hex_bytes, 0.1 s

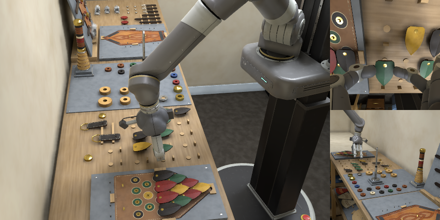R -8 804 894, 15 99 7, -14 -4 99, 33, tips 0 -30 158, 30 114 166, 0 27 161, -30 117 164. Base. Camera 861, 1 59 81, 100 -2 0

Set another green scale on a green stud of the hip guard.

85C7087E5800800800CDC8008008008008008008008008008007EB811800800800
